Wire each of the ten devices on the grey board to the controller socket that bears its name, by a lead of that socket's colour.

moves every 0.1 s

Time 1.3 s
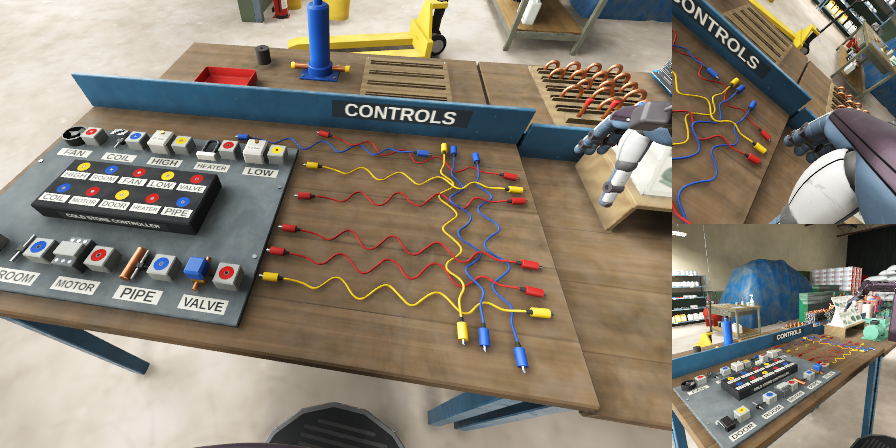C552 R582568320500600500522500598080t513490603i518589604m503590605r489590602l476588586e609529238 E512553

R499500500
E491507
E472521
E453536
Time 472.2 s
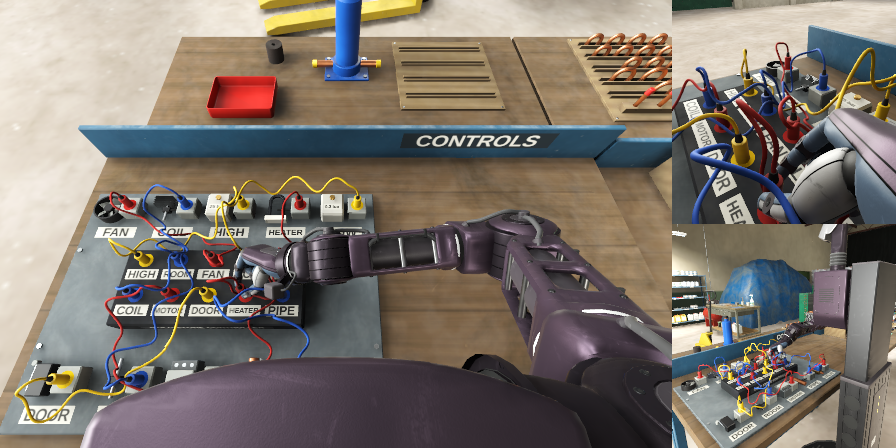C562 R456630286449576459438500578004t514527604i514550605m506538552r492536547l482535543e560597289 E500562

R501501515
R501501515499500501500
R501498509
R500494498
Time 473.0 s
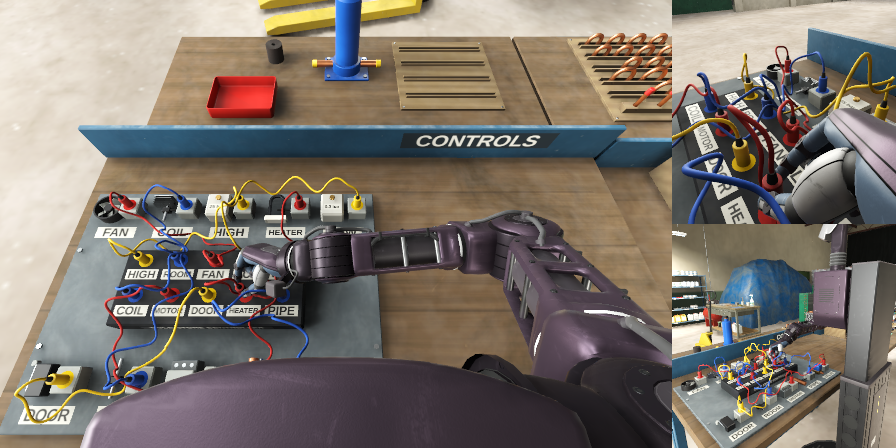C562 R456629285448575459438500578004t514527604i514550605m506538552r492536547l482535543e561597289 E500562

hold
hold
hold
R501500502501491501500
R503501505501482501500
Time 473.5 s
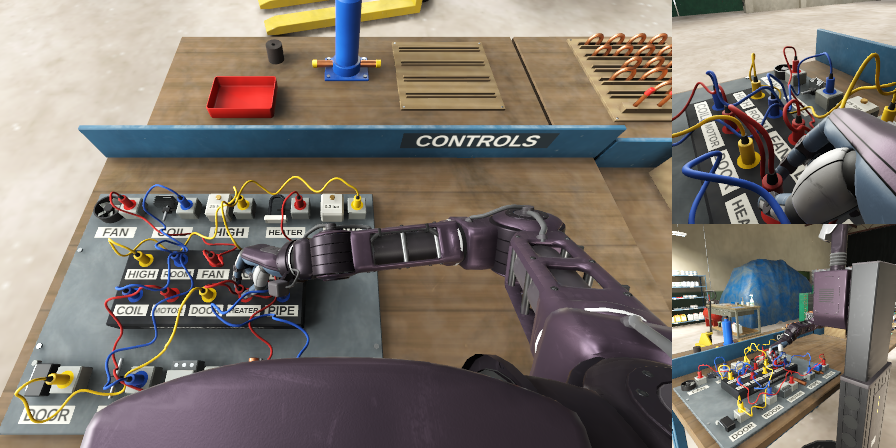C562 R456629285451574455432499573004t514527604i514550605m506538552r492536547l482535543e561596290 E500562

R504500508501478501500e495448539
R504500508501478502500
R504502505500482501500
R504504503500488500500
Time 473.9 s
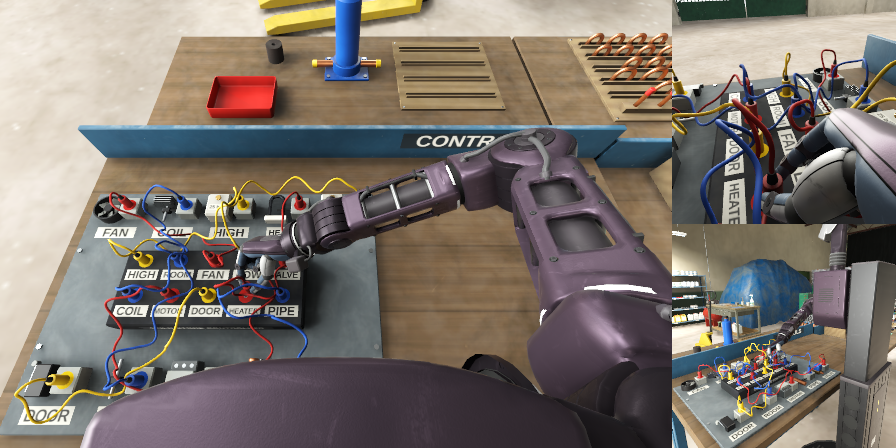C562 R459630287464574443414497551004t514527604i514550605m506538552r492536547l482535543e557574304 E500562

R502503496
R501502487
R500501481
R500500479
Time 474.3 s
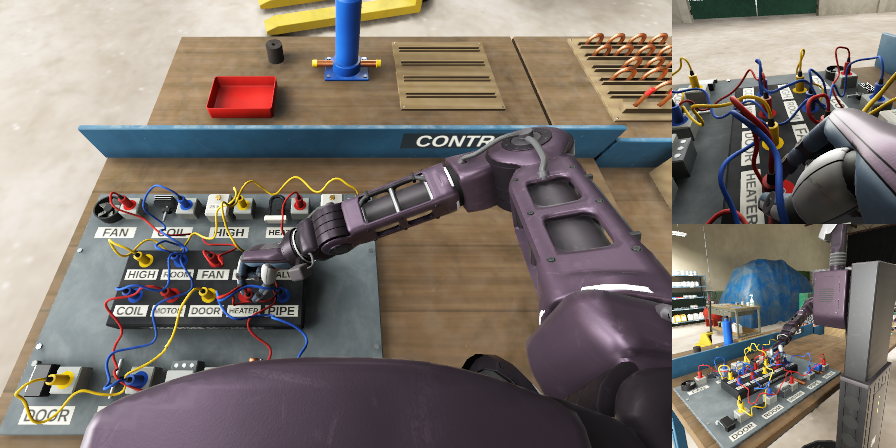C562 R459631282465574443413497549004t514527604i514550605m506538552r492536547l482535543e556574305 E500562

R499500479
R499500477
R499500477
R499499480
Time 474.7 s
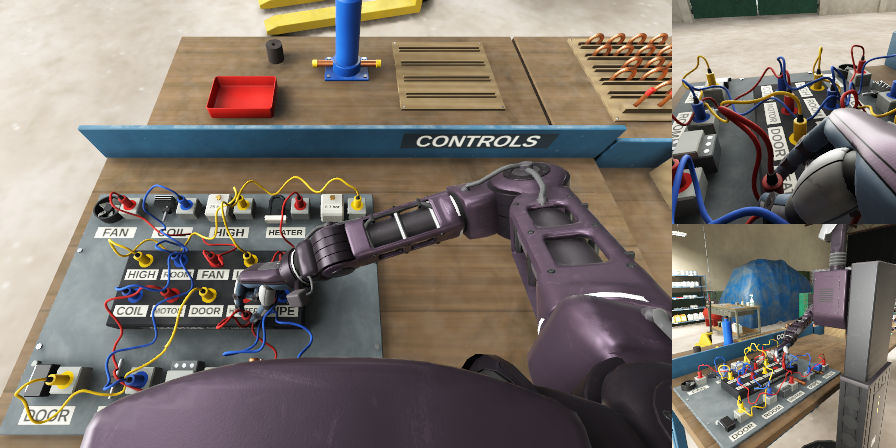C562 R459631273465574442413497549004t513527604i514550605m506538552r492536547l482535543e559584299 E500562

R497497492500501500500
R495495506500504500500
R495496514500506500500
R495499516500507500500
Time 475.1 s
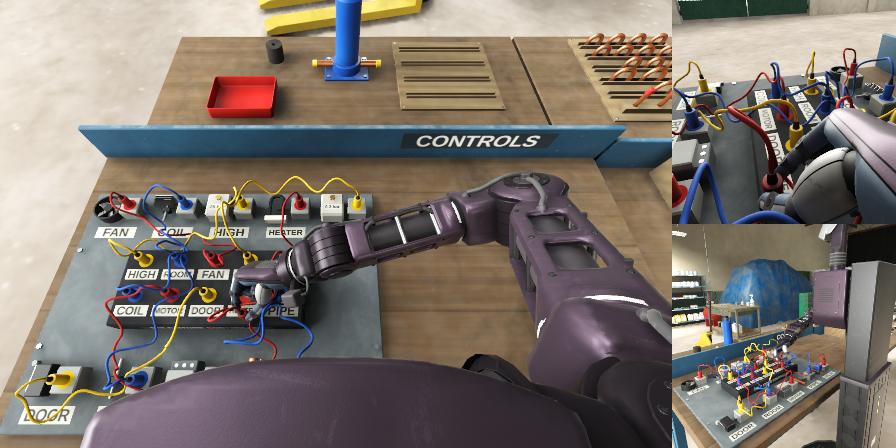C562 R458629276462574444416497554004t514527604i514550605m506538552r492536547l482535543e560586298 E500562

R495500517500508500500
R495500517500509500500
R496500517500508500500
R496501516500508500500
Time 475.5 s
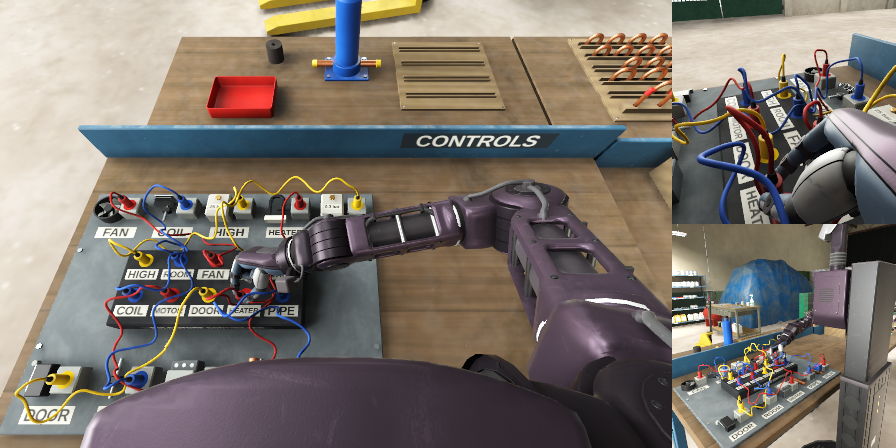C562 R456629283456574449423497563004t514527604i514550605m506538552r492536547l482535543e560589296 E500562

R497501510
hold
R499499500501500500500
hold
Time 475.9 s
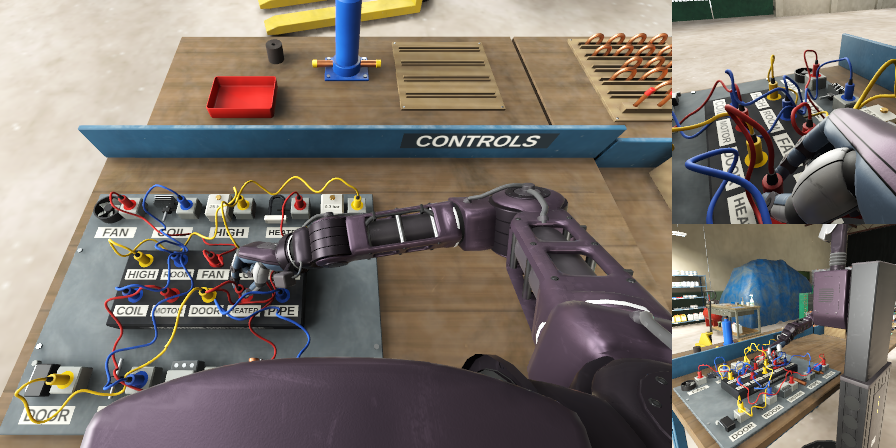C562 R456629285454574451425497566004t514527604i514550605m506538552r492536547l482535543e560590295 E500562

hold
R499502500500500499500
R499503500499500499500
R498503500
R499503499
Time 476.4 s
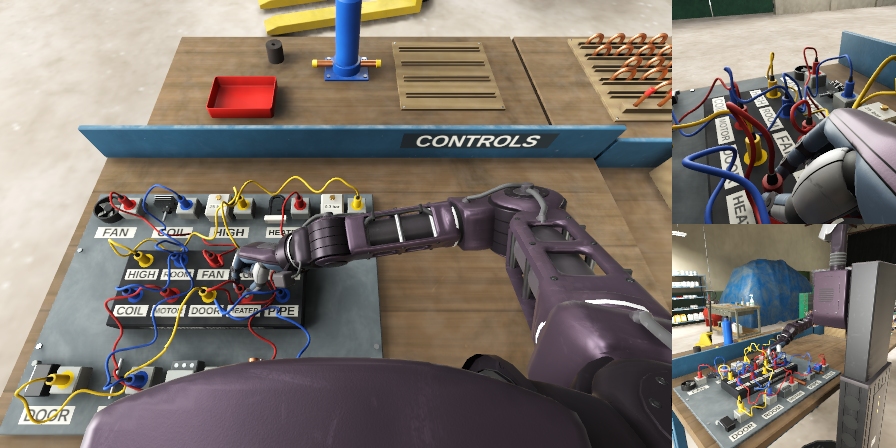C562 R456630285455574450425498566004t514527604i514550605m506538552r492536547l482535543e560590295 E500562

R499503499
R499503499
R499503499
R500504499501500500500
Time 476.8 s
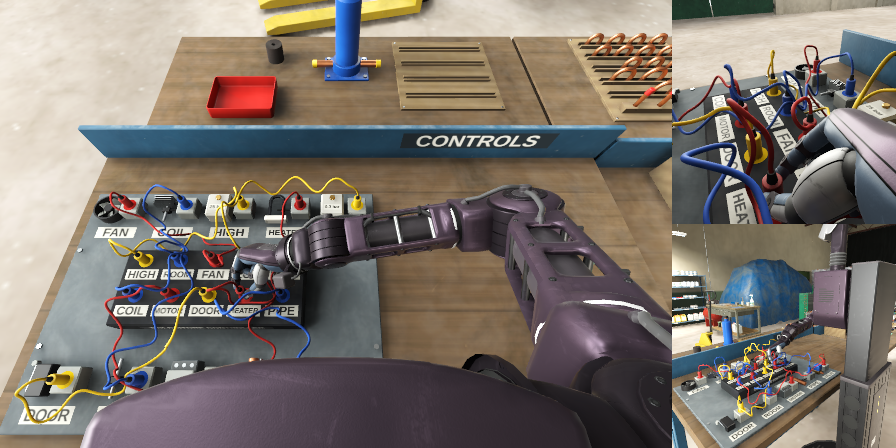C562 R455631285455574450424498566004t514527604i514550605m506538552r492536547l482535543e559591295 E500562

R500503500
hold
hold
hold
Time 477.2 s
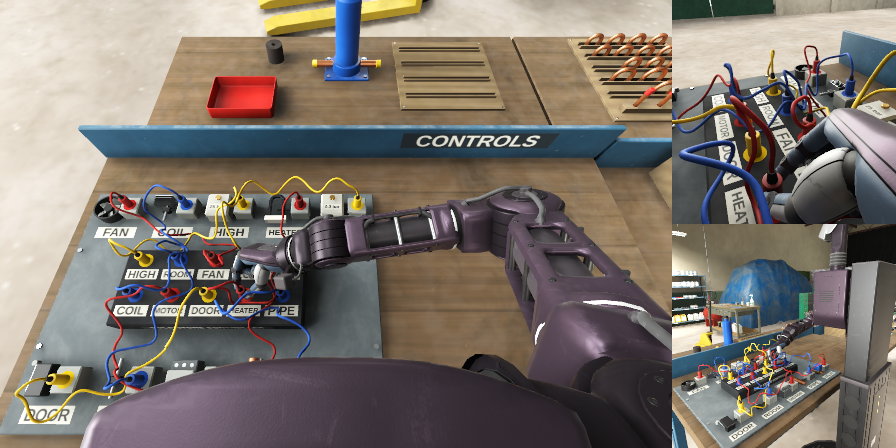C562 R456631285455575451424497565004t514527604i514550605m506538552r492536547l482535543e560591295 E500562

Rt501518493i503482493m500500501
R499502499t501522491i504478490
R499503499
R500505499500501501500t501522491
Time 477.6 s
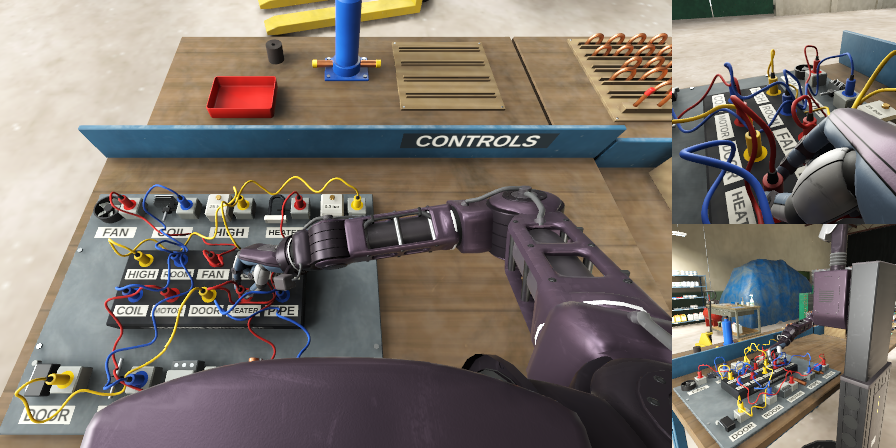C562 R455632285455574451424497565003t514528604i513550605m506538553r492536547l482535543e560591295 E500562

R500506499m500500499
R500506500501500501500
R500506500
hold
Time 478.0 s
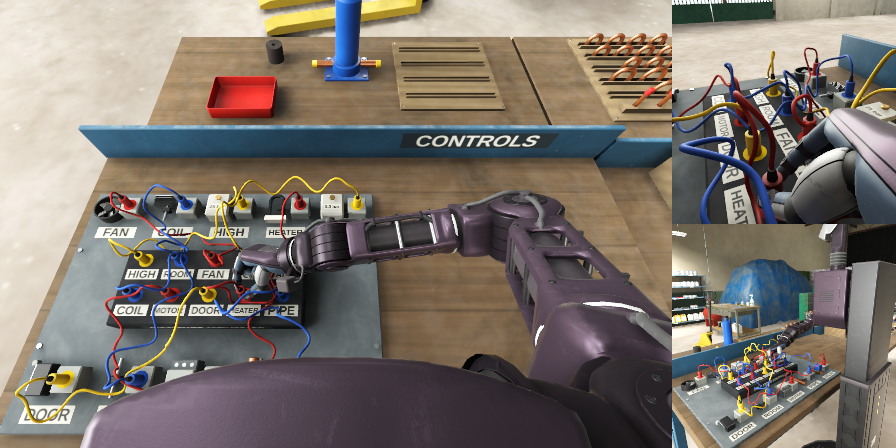C562 R456632285453574452425495565003t515528604i513550605m506538552r492536547l482535543e560592294 E500562

hold
R499502500
R499499500t499515494i503484494m500500502r500500501l500500501
R499499500500500500500t498504498i501497498m499499506r500497503l501499504
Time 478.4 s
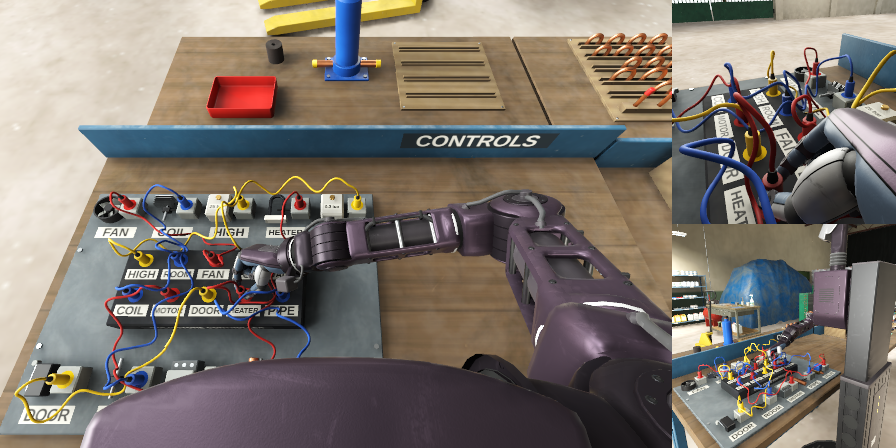C562 R456632285454575452425495565004t514527604i513550605m506538553r492536548l482535543e560592294 E500562

R499499500501500500500t498495500i500505500m499499508r500499504l501498505
R500496500504500495500t498495500i499507500m500499507r500499504l500498506
R500492501507501490500t499495501i499507501m500500504r500500503
R500490502508501488500i499503500l500500502
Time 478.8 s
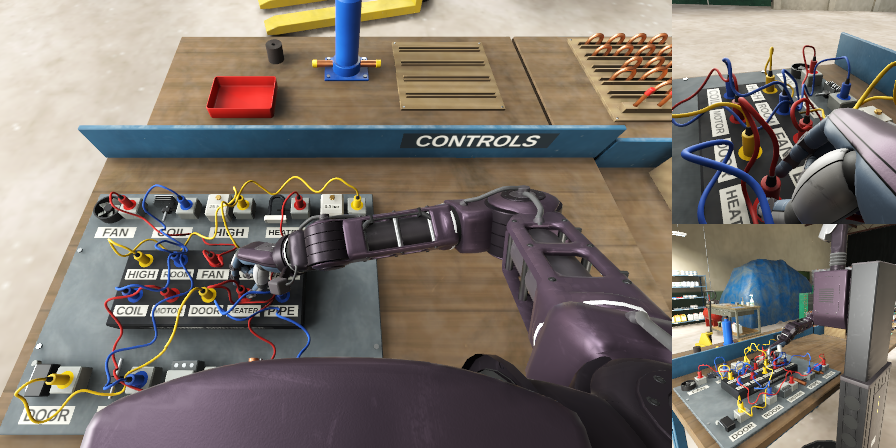C562 R456630286460582458425498566012t513522604i513557605m505537561r492534553l482532549e559591295 E500562

R501491501508500489500t500499500m500500502r500500502l500500501e489489512
R500495501505500493500i500499500e493491509
R500498500m500500501r500500502
hold
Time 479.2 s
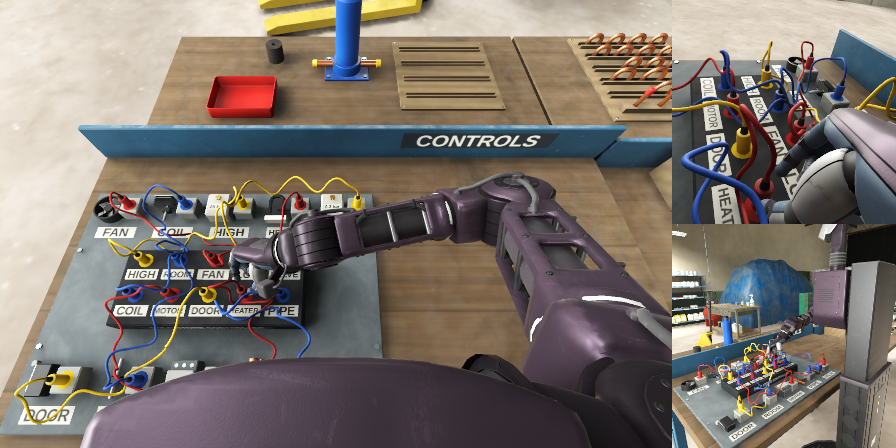C562 R457628287467587463425500566012t513522604i513557605m505536562r492534555l482532550e556588298 E500562

hold
R496500496500499501500
R493500494t500504500i500495500
R494500495
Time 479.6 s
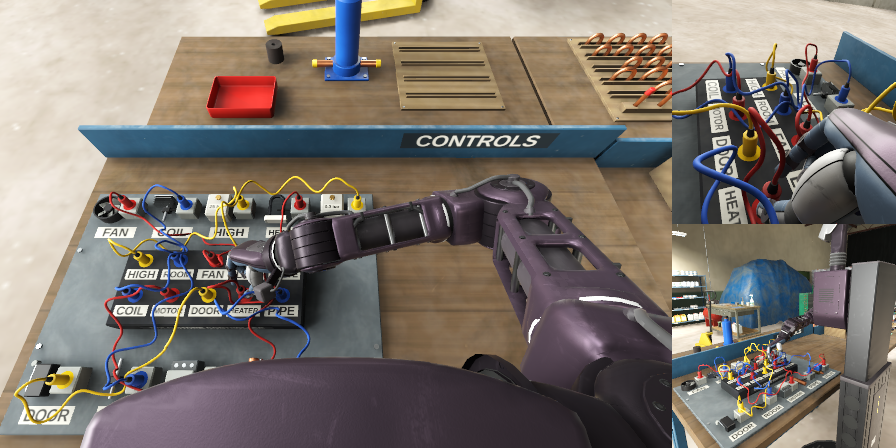C562 R455628285467586462424500565010t513523604i513555606m505536562r492534555l482532550e555589298 E500562

Rt500504500i500494500
Rt500504500i501494500
Ri501494500
Rt500504500i501494500
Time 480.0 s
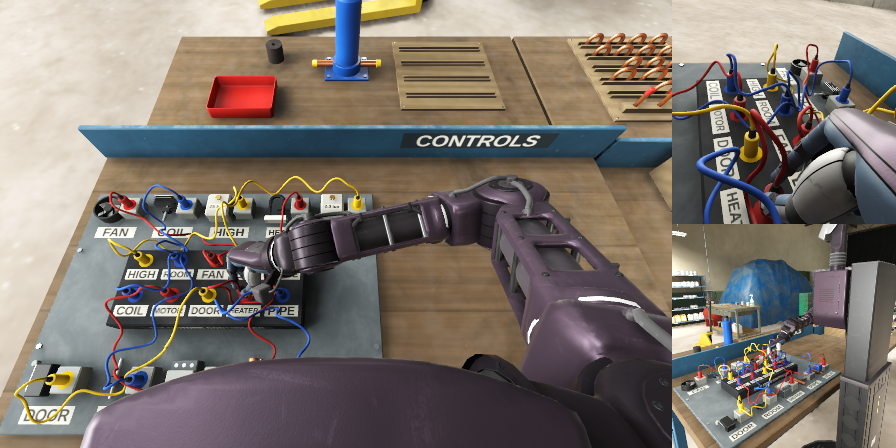C562 R455628285467586462424500565002t513528604i514548606m505536562r492534555l482532550e554589298 E500562

Rt500504500i501494499
Rt500504500i500499499
Rt500503499i501495498
Rt500507497i501491497m500500498r500500498l501501498
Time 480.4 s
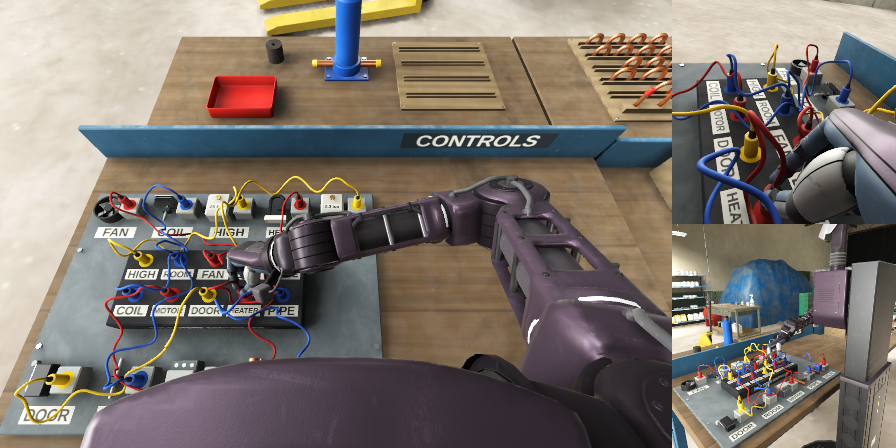C562 R455628285467586462424500565000t513529605i514546605m505537562r492534555l482532550e554589298 E500562

Rt501509497i502488496m500500497
R499501499t500506498i501492498r500500497
R499502499t500504499i500495499m500500497l500500498
R499502498i500495499m500500497r500500498l500500498
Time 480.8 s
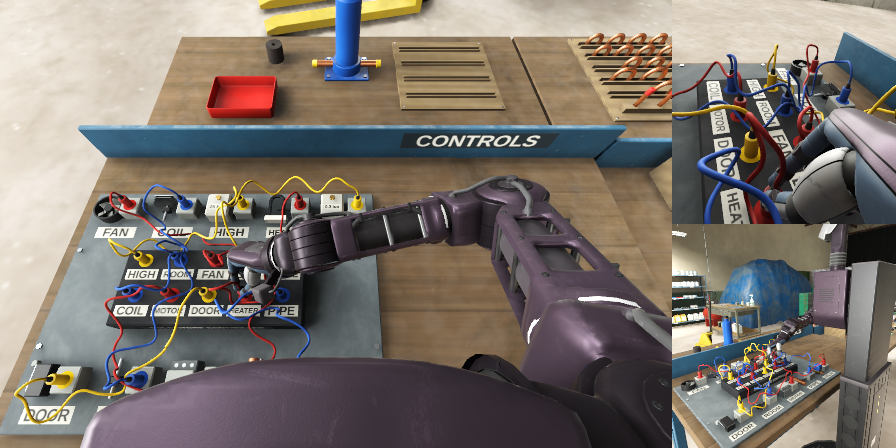C562 R455628285467586462424499565000t513529604i514545606m505537559r492534552l482533547e554589298 E500562

Rt500505499i501494498r500500498l500500498
Rt500507498i501493497m500500498
Rt501508498i502492497m500500498r499501498l500501498
Rt501511497i502491497m500500498
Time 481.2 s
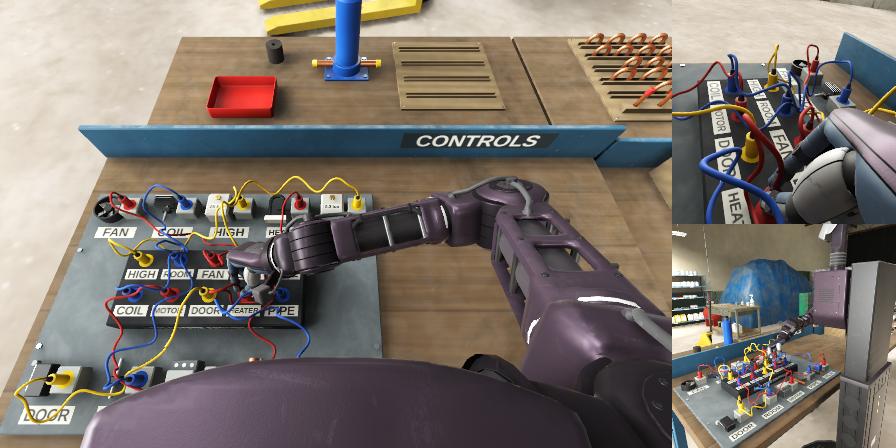C562 R455628285467586462424499565000t513528605i514544605m505537556r492534550l482534545e554589298 E500562

R499503500t501512496i502489496m500500498r500501498
R498505501m500500498r500501498l500501498
R498508502m500501498
R499511501
